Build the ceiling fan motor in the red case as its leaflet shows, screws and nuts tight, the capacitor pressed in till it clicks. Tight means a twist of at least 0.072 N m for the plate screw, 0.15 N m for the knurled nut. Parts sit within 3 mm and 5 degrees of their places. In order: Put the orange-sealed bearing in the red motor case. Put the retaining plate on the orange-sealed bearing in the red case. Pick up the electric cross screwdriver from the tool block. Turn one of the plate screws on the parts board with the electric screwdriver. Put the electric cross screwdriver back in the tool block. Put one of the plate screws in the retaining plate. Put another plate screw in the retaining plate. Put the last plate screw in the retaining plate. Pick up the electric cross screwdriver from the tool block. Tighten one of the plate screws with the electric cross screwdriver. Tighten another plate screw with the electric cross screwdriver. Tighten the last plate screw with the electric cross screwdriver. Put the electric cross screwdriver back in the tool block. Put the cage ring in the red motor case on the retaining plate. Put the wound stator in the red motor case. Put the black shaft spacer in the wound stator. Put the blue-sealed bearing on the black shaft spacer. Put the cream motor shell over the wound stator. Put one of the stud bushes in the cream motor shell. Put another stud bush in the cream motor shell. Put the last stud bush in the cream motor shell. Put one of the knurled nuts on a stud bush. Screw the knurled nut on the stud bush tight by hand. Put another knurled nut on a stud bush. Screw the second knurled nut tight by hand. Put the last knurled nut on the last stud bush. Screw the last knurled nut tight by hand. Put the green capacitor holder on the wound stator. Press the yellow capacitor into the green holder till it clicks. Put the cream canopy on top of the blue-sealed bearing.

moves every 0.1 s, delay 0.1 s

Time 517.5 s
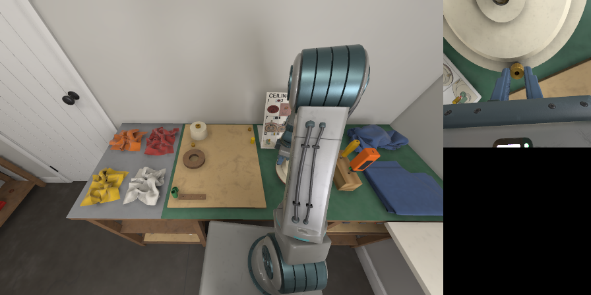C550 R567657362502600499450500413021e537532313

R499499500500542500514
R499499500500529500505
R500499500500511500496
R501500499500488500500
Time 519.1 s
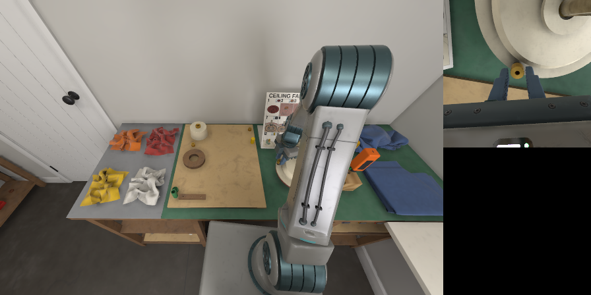C550 R567657363502600500526500403025e543531311

R500500500500501500496
hold
R500500500500501500496
R500500500500514500500
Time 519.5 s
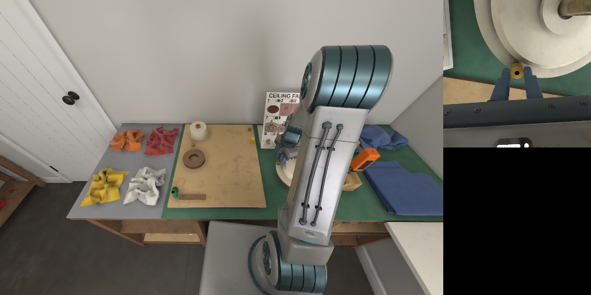C550 R567657363502600500525500403021e543531311

R500500500500531500500
R500500500500540500500
R500500500500543500500
R500500499500543500500
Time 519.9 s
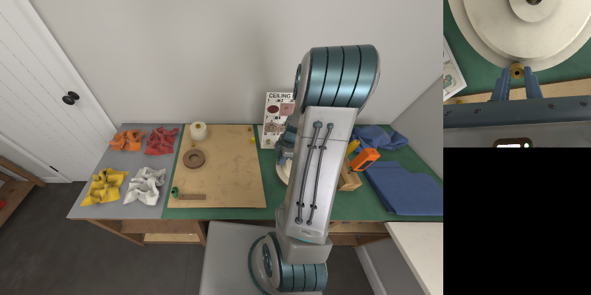C550 R567657363502600499480500402021e540532312

R500501499500542500500
R500501499500542500500
R500501499500542500500
R499501498500529500500
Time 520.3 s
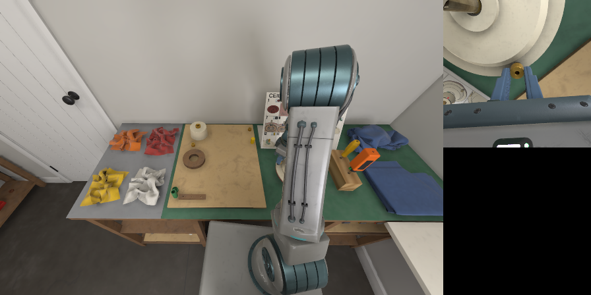C550 R567657362501600499426500432021e535533314

hold
R499501498499502500500
hold
hold
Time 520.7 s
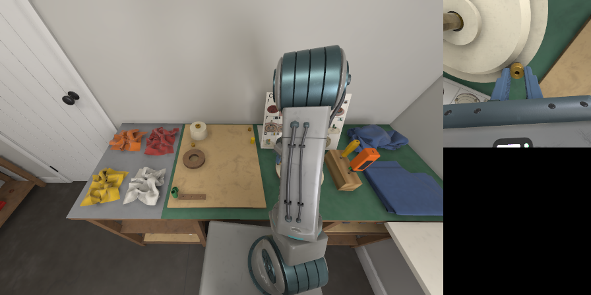C550 R567657362501600499415500447021e532534314

R500500500500500500500
hold
hold
hold
R500500500500499500514
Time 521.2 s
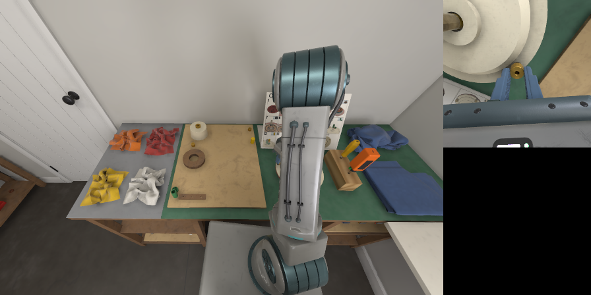C550 R567657362501600499415500448021e532534314

R500500500500500500505
R500500500500500500496
hold
hold
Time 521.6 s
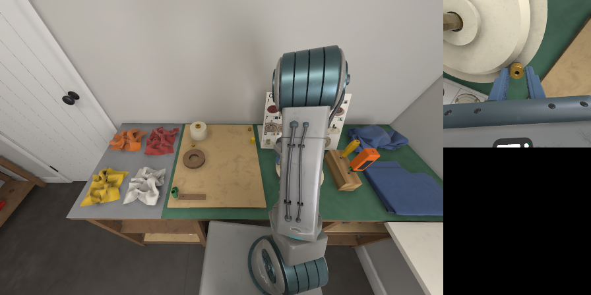C550 R567657362501600499415500448026e532534314

R500500499500488500495
R500500499500471500500
R500500500500461500500
R500500500499458500500
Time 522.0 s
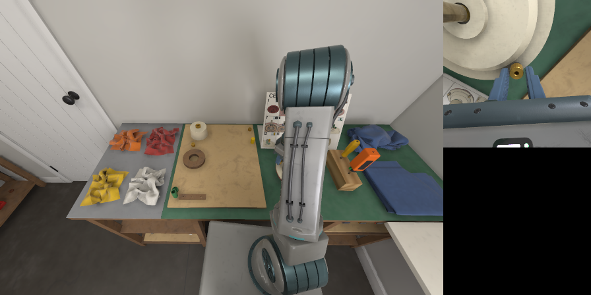C550 R567657362501600499427500432025e534533314

R500500500499457500500
R500500500500457500500
R500499500500458501500
R500499500500458501500
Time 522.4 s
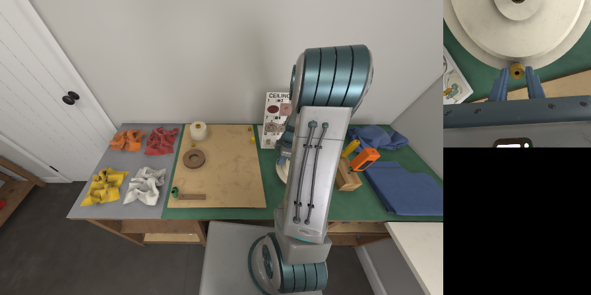C550 R567657363502600499481500402025e539532312

R500500501500469500500
R500500500500486500500
hold
R500500500500500500496
